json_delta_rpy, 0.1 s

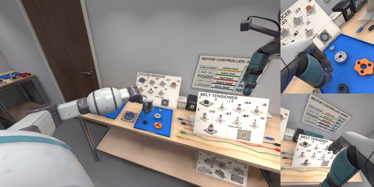R 694 0 482, 0 0 -100, 100 0 0, 119, tips 21 -13 152, 30 130 154, 6 130 155. L 678 450 94, 4 0 -100, -100 -6 -4, 2, tips 22 -46 153, 34 -67 154, 9 -69 154. Camera 154 59 665, 64 56 -53, 66 -75 0

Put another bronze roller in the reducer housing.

{"right": {"position": {"x": 0.0, "y": 0.1, "z": 0.0}}, "left": {"position": {"x": -14.0, "y": 17.9, "z": -0.2}, "rotation": {"roll": 0.2, "pitch": 0.0, "yaw": 0.4}, "grip": 0.00}}
